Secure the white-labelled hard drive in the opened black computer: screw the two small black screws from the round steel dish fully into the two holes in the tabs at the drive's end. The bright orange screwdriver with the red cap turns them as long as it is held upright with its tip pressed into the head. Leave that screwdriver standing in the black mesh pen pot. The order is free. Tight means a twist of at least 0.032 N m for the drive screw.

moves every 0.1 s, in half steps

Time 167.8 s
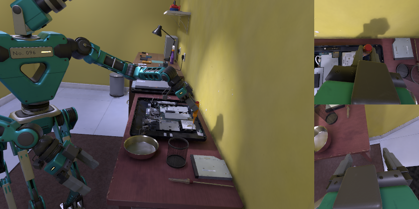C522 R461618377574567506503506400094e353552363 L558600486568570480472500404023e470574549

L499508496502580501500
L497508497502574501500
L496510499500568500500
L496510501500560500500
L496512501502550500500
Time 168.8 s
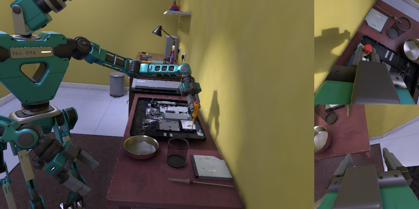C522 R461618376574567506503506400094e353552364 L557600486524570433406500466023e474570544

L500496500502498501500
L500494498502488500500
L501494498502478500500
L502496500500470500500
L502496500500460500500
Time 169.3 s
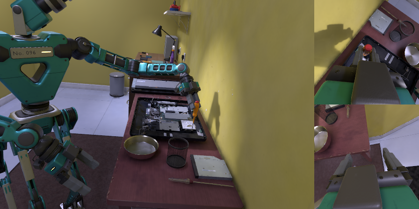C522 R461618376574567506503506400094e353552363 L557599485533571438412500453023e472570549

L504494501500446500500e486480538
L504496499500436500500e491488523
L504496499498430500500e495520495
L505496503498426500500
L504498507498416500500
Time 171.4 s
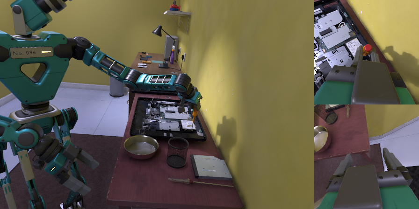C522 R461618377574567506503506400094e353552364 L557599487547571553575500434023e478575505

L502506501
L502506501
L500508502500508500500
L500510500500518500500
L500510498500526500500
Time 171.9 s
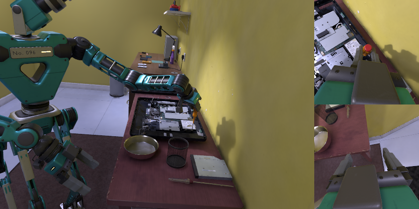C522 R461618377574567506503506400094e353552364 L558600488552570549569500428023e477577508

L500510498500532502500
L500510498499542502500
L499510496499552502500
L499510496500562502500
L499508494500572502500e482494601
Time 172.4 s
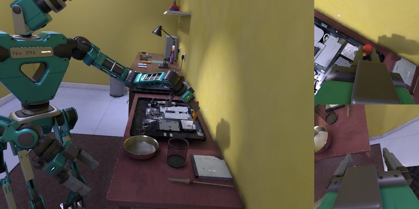C522 R461618377574567506503506400094e353552364 L558600487569570520528500404023e474581527

L501508496501580504500e482478607
L501508496501586504500
L501508496502588501500
L499506496502586501500
L499508496502580501500
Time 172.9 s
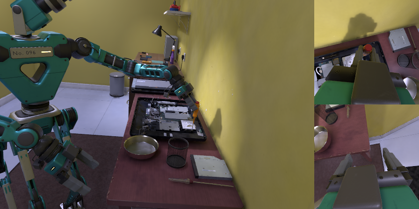C522 R461618377574567506503506400094e353552363 L558600486561571465450500413023e469572552

L497508497502574500500
L496510499500568500500
L496510501500560500500
L496510501502550500500
L496512501502540500500
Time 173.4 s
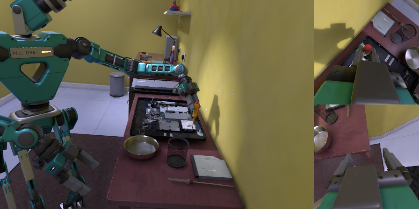C522 R461618376574567506503506400094e353552364 L557600486534570437412500453023e471570550

L498512500502530501500
L498512500504524501500
L498508500504518501500
L500500500
L500496500502498501500
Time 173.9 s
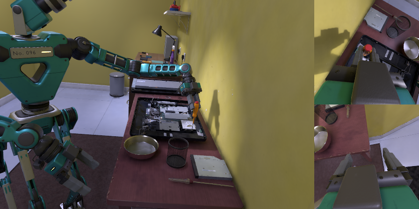C522 R461619376574567506503506400094e353552364 L557600486523570433406500467023e474570544

L500494498502488500500
L500494498500478500500
L502496500500470500500e485492534
L504496499500460500500
L504494499500446500500
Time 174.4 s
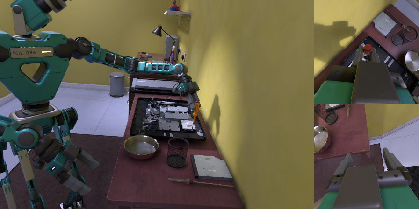C522 R461618376574567506503506400094e353552364 L558599485542571444419500441023e471568551

L504496499500436500500e489494523
L504496501498430500500e493522497
L505496503498426500500
L503498505500416500500
L499498506500404500500
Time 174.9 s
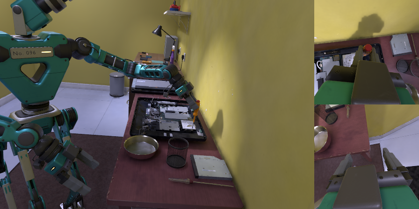C522 R461618377574567506503506400094e353552363 L558598486567571479470500405023e471573548

L497500507500402498500
L497502507500406498500
L497502505500416500500
L499502502500426500500
L499500502500440500500
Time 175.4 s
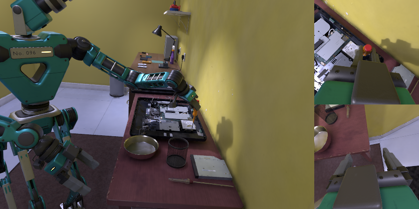C522 R461618376574567506503506400094e353552363 L558598487559571539555500417023e476579520

L498500500500454500500
L498500500500464500500
L500502500502472500500
L500502500500484500500
L500500500500494500500
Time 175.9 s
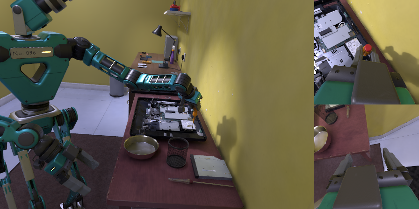C522 R461618376574567506503506400094e353552363 L558598487546571553576500435023e478575505

hold
L500500500
hold
hold
L500504500
L500506500
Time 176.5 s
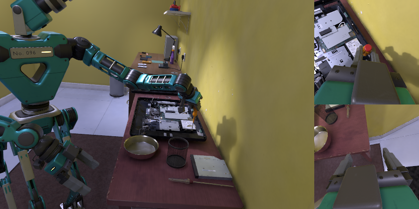C522 R461618377574567506503506400094e353552363 L558599487546570554576500435023e478575505

L500508502
L501508504500502500500
L500512502500512500500
L500518500500522502500
L500518498500538502500
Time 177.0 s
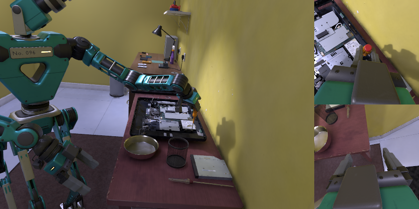C522 R460618376574567506503506400094e353552363 L558600487553570548567499426023e477577509

L499518496500552502500
L499518496499568502500
L499518496501582504500e479504620
L499518496501590504500e478484624
L500518498501590504500e477470612
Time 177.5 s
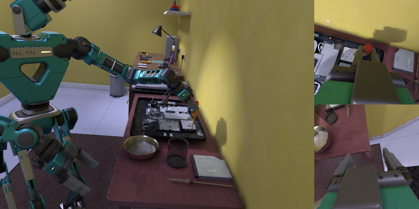C522 R460618377574567506503506400094e353552363 L558600487572570506510499401023e472579537

L500520498503580503500e480462589
L498520499503566503500
L498520500503552503500
L498520500503538503500
L498520500505520503500
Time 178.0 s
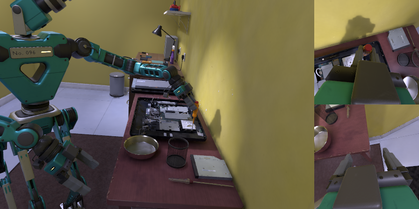C522 R461618377574567506503506400094e353552364 L558600486564569466453500412024e468570554

hold
L498518500503502505500
hold
hold
hold
L500506502
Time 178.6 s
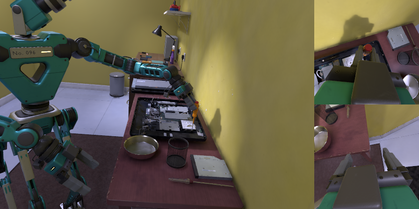C522 R461618377574567506503506400094e353552364 L558600486563569465452500412023e469570554

L500498500
L500496500
L500496500500498502500
L502496500500482500500
L504494499500462500500
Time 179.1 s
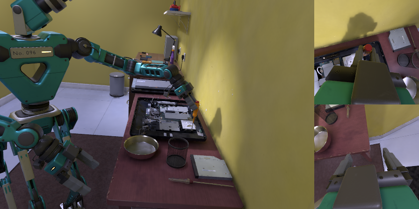C522 R461618377574567506503506400094e353552363 L558599486565571472460500408023e469570552

L502494500500442500500
L499494502500424500500
L499496504500406500500
L497498505502394500500
L496500501501402498500
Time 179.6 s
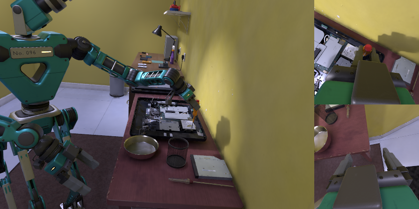C522 R461618377574567506503506400094e353552364 L558598487566571522532500405023e475579528

L496500501501416498500
L499502502500436500500
L500502500500458500500
L500502500500480500500
L498502500500494500500
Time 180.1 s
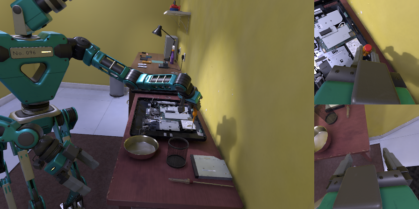C522 R461618376574567506503506400094e353552363 L557598487546571553576500435023e478575506

hold
hold
hold
L502502501
L502506501
L502506501
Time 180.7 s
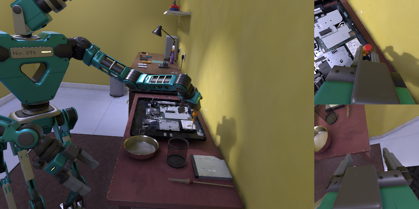C522 R461618376574567506503506400094e353552364 L558599488546571553576500435023e478575506

L502508501500502500500
L500514502500514500500
L500518498500530500500
L499520496500552500500e487530583
L499520494500572502500e483524611
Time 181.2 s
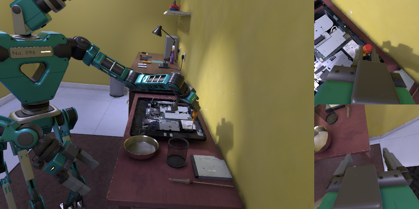C522 R460618376574567506503506400094e353552364 L558600487561570537553499415023e476579516

L499522496501582504500e477512622
L499522496501582504500
L499522496501566504500
L500522498501546504500
L500522498503526503500
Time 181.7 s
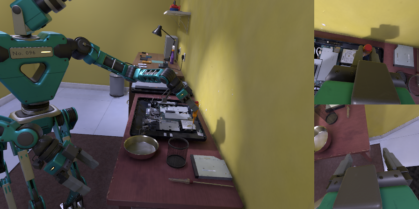C522 R460618377574567506503506400094e353552363 L558600487572569499499499400023e471577542

hold
hold
L498522500501500506500
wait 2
L498510500
L500494500
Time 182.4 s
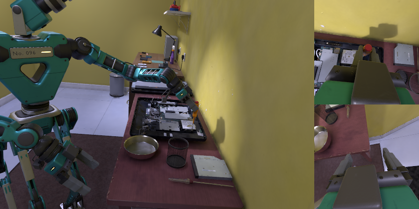C522 R461618377574567506503506400094e353553363 L558600487572569496495500400023e471577543

L498462500
L495426497500502502500
L491408488500504498500
L484412475499508496500
L466428450498514492500
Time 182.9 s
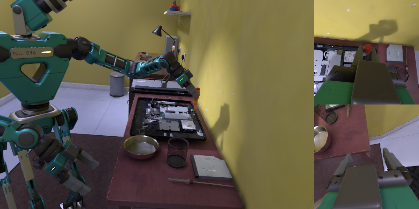C522 R461618376574567506503506400094e353552363 L556582484571570494492500400023e475572541

L450450427496522491500
L441478413495526489500e500508490
L436496410495528487500
L433504409494530485500
L435506408494530485500
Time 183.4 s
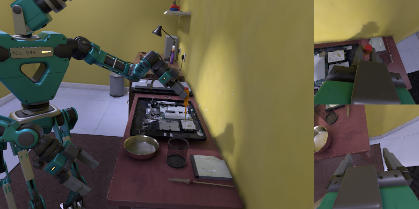C522 R461618376574567506503506400094e353552364 L537576459575559471465498406023e474575538

L435506408495530487500
L436508410495530487500
L442508419495526487500
L451510431495522489500
L470518458499514494500
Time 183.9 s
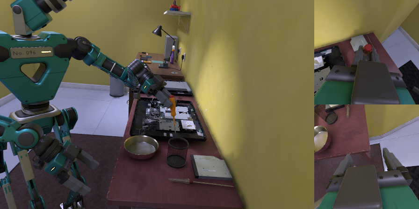C522 R461618376574567506503506400094e353552364 L523577438573549452445500417023e473582530

L488524482500506498500
L499516496
hold
L500500500
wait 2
L502510500e501496506
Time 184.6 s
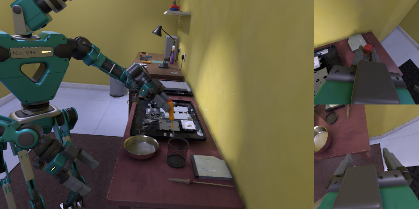C522 R461618376574567506503506400094e353552364 L521581436572549450443500418023e472584530

L503522497
L509540494
L512558491
L514570491
L514572491
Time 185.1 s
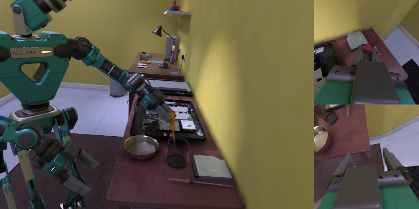C522 R461618377574567506503506400094e353552364 L524593434572549450443500418023e469587530

L515562492
L511548493
L507536494
L505524497
L503518497
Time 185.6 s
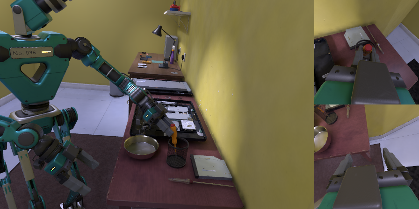C522 R461618376574567506503506400094e353552364 L527606432572549450443500418023e466592529

L501514498
hold
hold
hold
L500506500500500502510
L500506500500500502503
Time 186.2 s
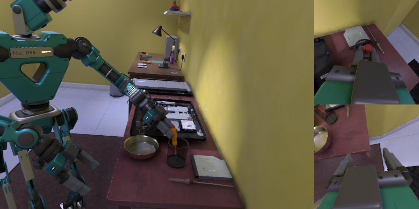C522 R461618377574567506503506400094e353552364 L527608432572548450443500418027e465592529

L500506500500500502510
hold
L500498500500500500513
L502498501
hold
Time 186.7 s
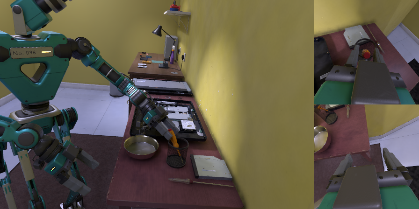C522 R461618377574567506503506400094e353552364 L527608432572549450443500418044e465592529

hold
L496496501500500500512
L489486507
L482476512
L475466516
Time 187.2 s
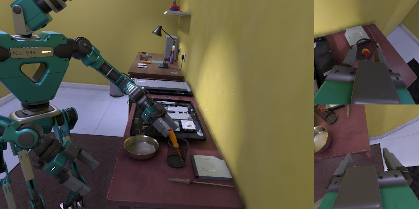C522 R461618377574567506503506400094e353552364 L525605433572549450443500418056e466592531

L472458519
L470452521e510478524
L467446524
L463438527
L459434528
